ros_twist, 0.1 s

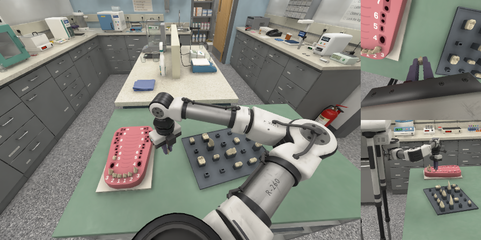R 594 27 139, 0 -1 -100, 55 -83 1, 12. Base. Head -3 42. Camera 253 -5 609, 74 -5 -67, -6 -100 0

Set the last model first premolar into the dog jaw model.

twist: {linear: {x: 0.041, y: 0.250, z: -0.011}, angular: {x: 0.01, y: 0.00, z: -1.18}}
gripper: {position: 0.000}
cmd_vel: {linear: {x: 0.000, y: 0.000}, angular: {z: 0.00}}
head: {pan: 0.00, tilt: 0.00}
